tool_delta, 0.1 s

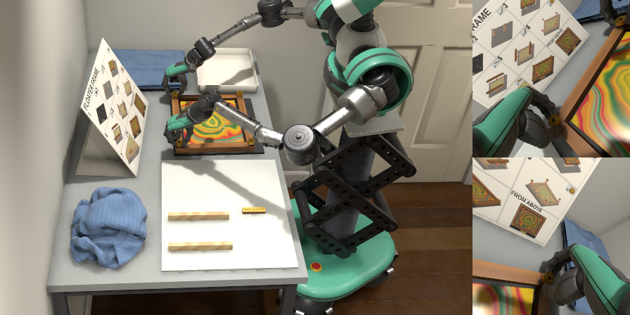R -141 1250 1897, 0 100 -1, -98 1 22, 18, tips 14 29 124, 24 62 125, 6 63 125, -10 40 61, -21 40 55. L -104 1251 1606, 0 100 0, 96 0 -29, 17, tips 15 -30 124, 24 -62 126, 6 -61 125, -10 -40 61, -21 -40 55. Base. Camera 1300, 4 63 78, 100 -7 0

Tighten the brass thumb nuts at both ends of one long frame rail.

R500501500500499545485t502515496i499494498m499493497r500500498l500500498 L501500500500501544485t501487496i498508497m500508497r500499498l500500498 B500500500
